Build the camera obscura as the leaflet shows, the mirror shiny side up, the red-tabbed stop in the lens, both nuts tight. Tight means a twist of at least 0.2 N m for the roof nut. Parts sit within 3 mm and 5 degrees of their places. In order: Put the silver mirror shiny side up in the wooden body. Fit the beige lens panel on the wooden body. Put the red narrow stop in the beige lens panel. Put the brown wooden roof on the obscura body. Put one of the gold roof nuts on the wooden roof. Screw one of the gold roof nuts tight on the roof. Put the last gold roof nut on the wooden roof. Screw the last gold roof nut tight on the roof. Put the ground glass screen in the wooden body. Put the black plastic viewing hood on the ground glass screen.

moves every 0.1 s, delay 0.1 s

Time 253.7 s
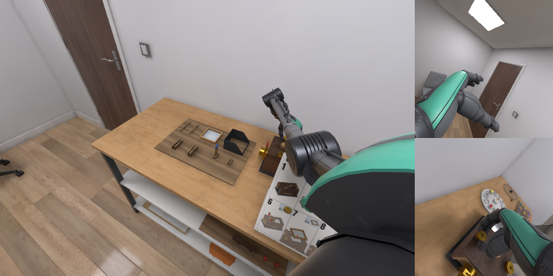C541 R589627400500600500598500478020t512529623i526563625m507565626r490543556l478542551e560572320 L354494254528515595584544469096t515512623i521394624m504394625r487393622l472396602e392578196 E470541

Rt502497501i499505500r500498504l500499503
Ri499505500m500504499r500497505l501498506
Rt502500501i499502500m499500500r500499506
Rm500499500
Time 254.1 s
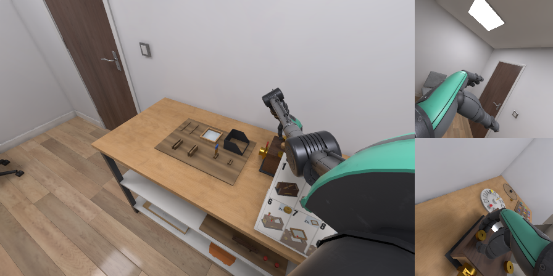C541 R589627400500600500598500478029t513525624i525568625m507570625r490541559l478540554e560572320 L354494254528515595584544469096t515512623i521394624m504394625r487393622l472396602e392578196 E470541

Rm500499500r500501503l500500502
Rt501500500r500500502l500500502
Rr500500502
Rl500500502
R501500500500499500500r500499501
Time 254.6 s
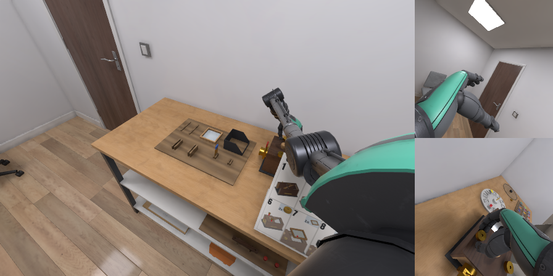C541 R589627400500600500598500478029t515525625i524569625m506569625r490541565l479539558e560572320 L354494254528515595584544469096t515512623i521394624m504394625r487393622l472396602e392578196 E470541

R500500500500494500500r500499501
R499500499500486501500
R500501499500471501500
R502500500500458500500
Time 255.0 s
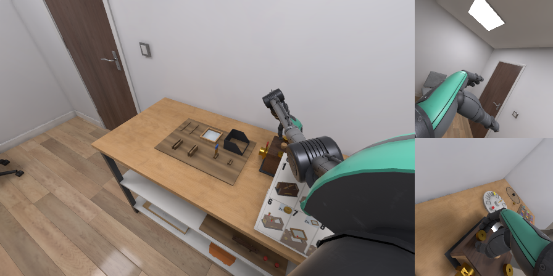C541 R589628400500600500599500488029t515525624i524569625m506569625r490540566l478539560e562576317 L354494254528515595584544469096t515512623i521394624m504394625r487393622l472396602e393578196 E470541

R502500500500452500500
R501499500500456501500
R500499500501474501500
R500499500501491501500
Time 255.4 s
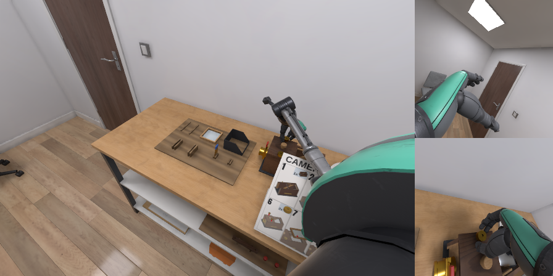C541 R589628400501600499586500551029t515525624i524569625m506569625r490540566l478539560e576586302 L354494254528515595584544469096t515512623i521394624m504394625r487393622l472396602e392578196 E470541

hold
hold
hold
hold
